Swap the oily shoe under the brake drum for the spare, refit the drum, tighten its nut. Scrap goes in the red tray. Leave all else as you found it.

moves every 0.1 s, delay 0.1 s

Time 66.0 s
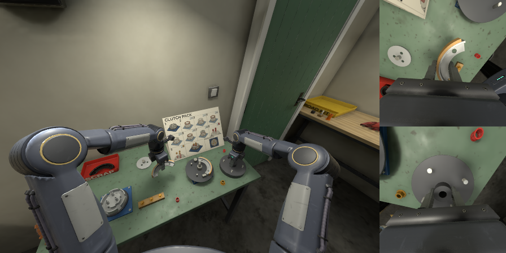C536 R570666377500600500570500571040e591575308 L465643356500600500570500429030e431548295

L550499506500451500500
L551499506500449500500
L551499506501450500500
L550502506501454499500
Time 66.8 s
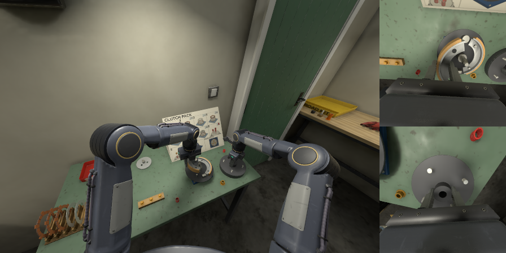C536 R570667377500600500570500571040e590575308 L501648361499600500593501537030e459553306

L499514499
hold
L498499499
hold
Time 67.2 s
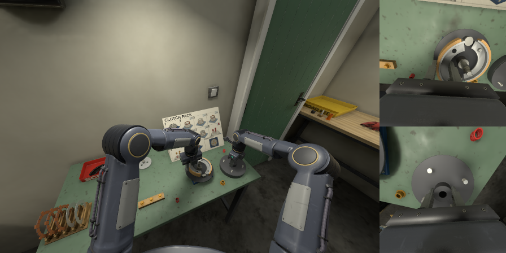C536 R570667377500600500570500571040e590575308 L502656361499600500592501539030e461555309

hold
hold
L499502499
L499505499
L499508498
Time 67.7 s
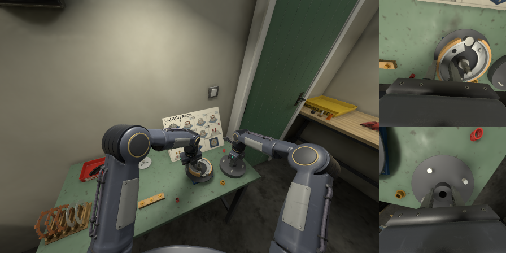C536 R570667377500600500570500571040e590575308 L502656361499600500592501538030e461555309

L499508498
L499508499
L499508499
L499508499
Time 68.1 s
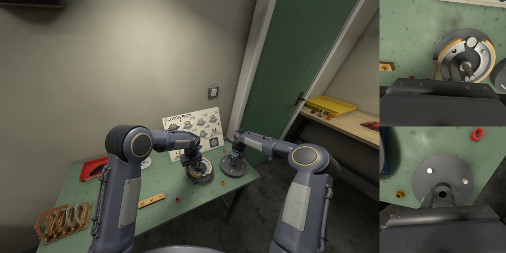C536 R570667377500600500570500571040e590575308 L502661361499600500592501538030e462557310

L499508499
L499507499
L499505499
hold
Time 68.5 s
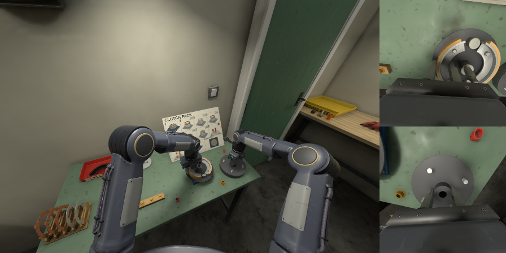C536 R570667377500600500570500571040e590575308 L502664361499600500592501538030e463558311

L499500499
hold
hold
L499501499500500500512
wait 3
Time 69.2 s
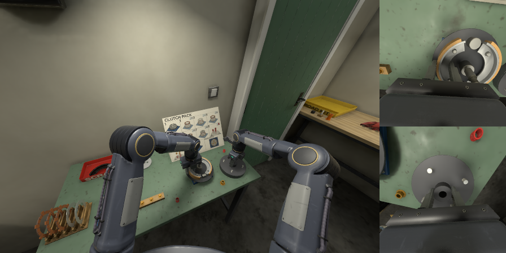C536 R570667377500600500570500571040e590575308 L502664361499600500592501538031e463558312

L499499499
hold
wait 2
R499484499 L499482499
R499471499 L499465499
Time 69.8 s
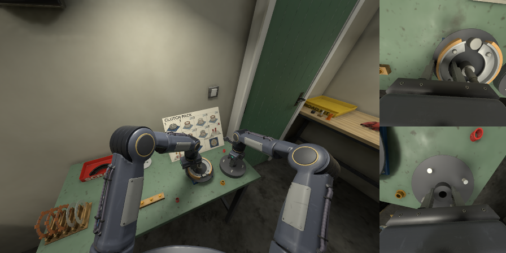C536 R570666376500600500570500571040e590575308 L502664361499600500592501538042e463559312

R498454499 L499452498501501499500
R498446499501500500500 L496451496500502499500
R495442499 L486454491500503500500
R490444498 L476460486500503500500
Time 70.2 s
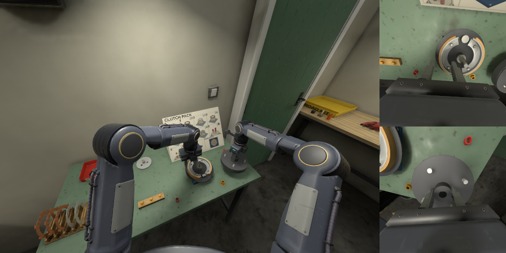C536 R570650376500600500570500571040e589569304 L501646361500600500593500537042e459552305

R475454495 L465473479500504500500
R461468492 L458485476500504500500
R450481490e484494503 L454490474500504500500
R447490489 L454491473500504500500
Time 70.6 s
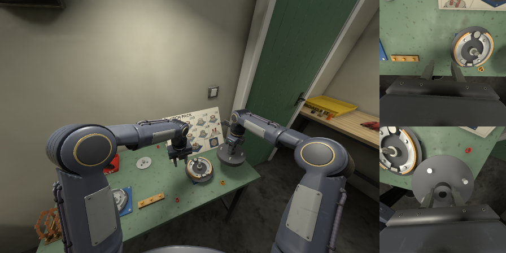C536 R558635374500600500570500571040e584563301 L487636352500600501595500532042e448545294

R447495489 L455492473499504501500
R446495489 L455492473499504501500
R447495489 L456492474500503500500
R448496489 L456492474500503500500
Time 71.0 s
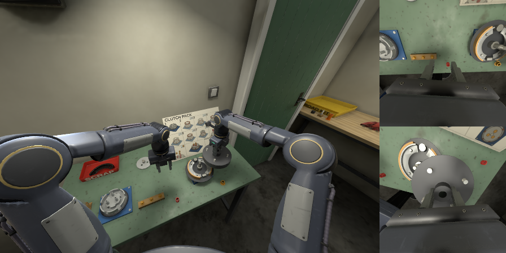C536 R537634371500600500570500571040e577561303 L469632342500600500597500526042e436540281

R450500489 L459492475
R454506490 L464493478500502501500
R472514493 L479496486
R489517497 L493498494
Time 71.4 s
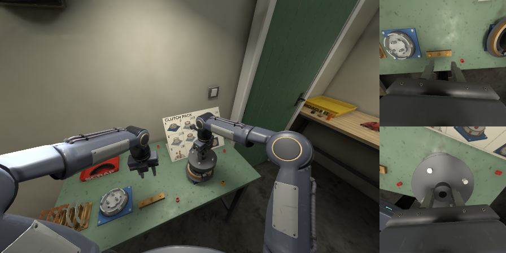C536 R516639367500600500570500571040e566562308 L453630333500600501597500523042e427538265

R501511500
hold
hold
hold
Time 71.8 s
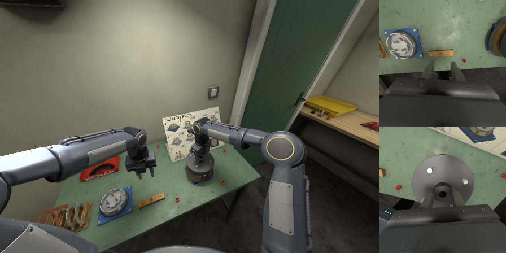C536 R516643367500600500570500571040e565563309 L452629332499600500597500523042e427538265

hold
hold
hold
L501499499
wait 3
R501498498
R501502498
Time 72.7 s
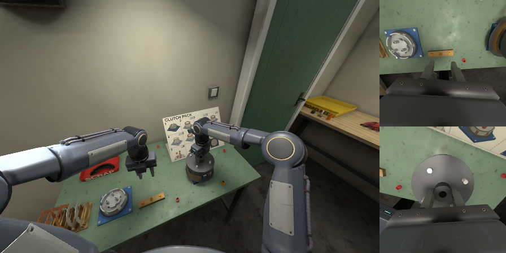C536 R516643367500600500570500571040e566563309 L453629333499600500597500523042e427538265

R501504498
R501504498e502506505
R501505498e502506505
R500505499
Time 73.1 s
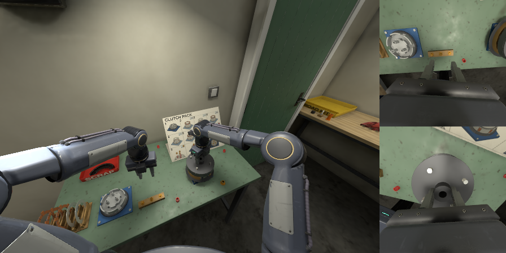C536 R516647367500600500570500571040e567565311 L453629333499600500597500523042e427539265

R500505499
R500505498
R501505498
R501505499
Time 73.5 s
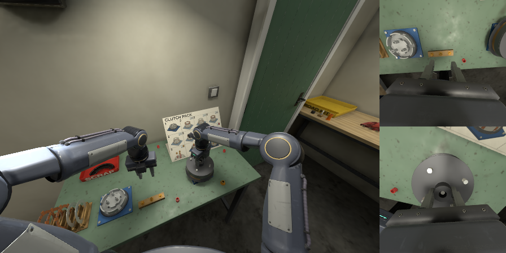C536 R516651367500600500570500571040e566566312 L453629333499600500597500523042e427538265

R501506499
R500505498
R500502498
R500500499
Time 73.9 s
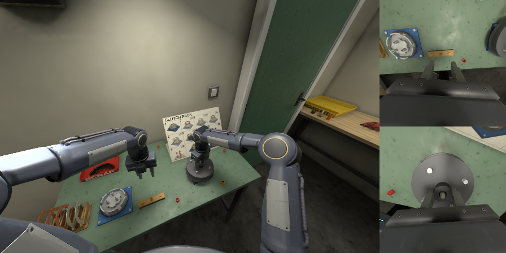C536 R516655367500600500570500571040e566568313 L453629333499600500597500523042e427538265

R501498499
hold
hold
R501501499500500500515
hold
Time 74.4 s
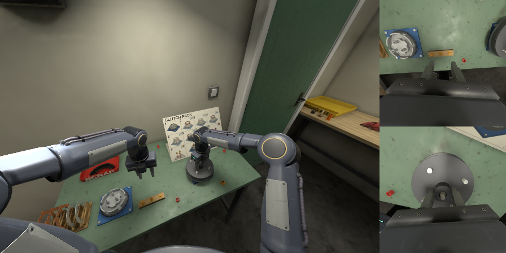C536 R516656367500600500570500571040e566568313 L453629333499600501597500523042e427539265

hold
hold
hold
hold
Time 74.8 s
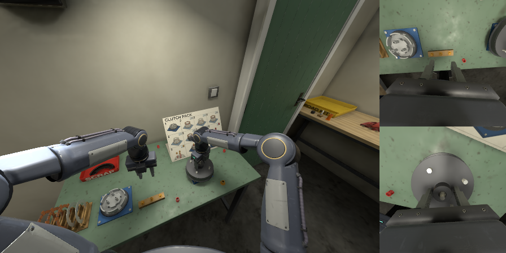C536 R516656367500600500570500571055e566568314 L453629333499600500597500523042e427538266

R500499498
hold
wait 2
R500486499
R503472498500498500478
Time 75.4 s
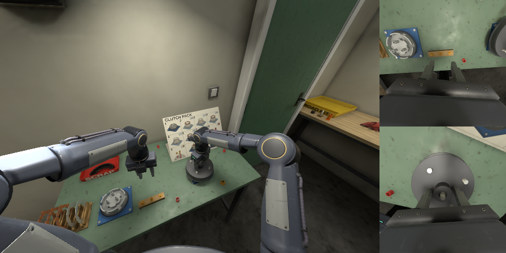C536 R516656367500600500570500571055e566568314 L453629333499600500597500523042e427539266

R514465492501488500500
R529469485500476500500
R542481478500464500500
R549493475500456500500
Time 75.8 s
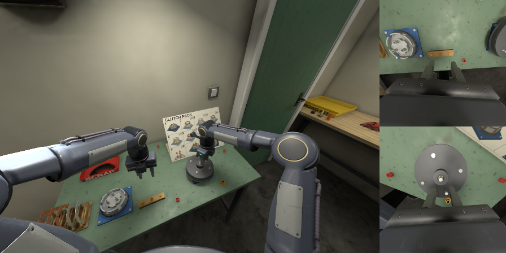C536 R526643362500600500546500589033e575561305 L453629333499600500597500523042e427539266

R552501473500451500500e544495472
R549507474499451500500e540499475
R539523479499451500500e533507485
R526538486500453500500e524515499
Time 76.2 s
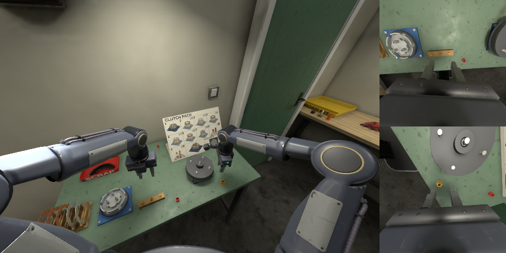C536 R544645353500600500488500599033e588560296 L453629333499600501597500523042e427539266

R513545492500465500500e516520510
R504539496500482500500e507519514
R500524498500493499500
hold
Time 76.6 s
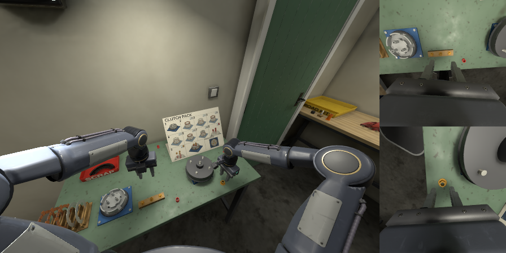C536 R549663350500600499448500585033e595567299 L452629333499600500597501523042e427539266

R500499500501500500500 L500499499
hold
R500499499
R499501499
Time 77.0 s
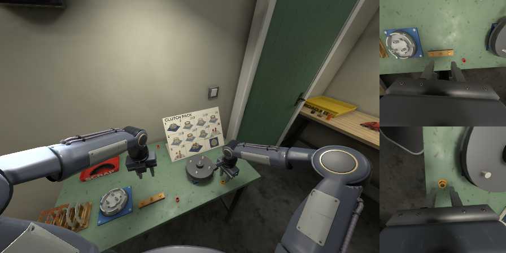C536 R549663350500600500447500585033e596567299 L453629333499600501597500523042e427539266

R500509499
R500519499500501500500
R500523498
R500521498
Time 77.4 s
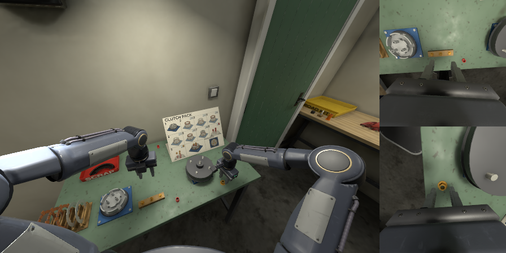C536 R549668350500600500448500586033e596569300 L453629333499600501597500523042e427539266

R500514498
R500507499
hold
hold
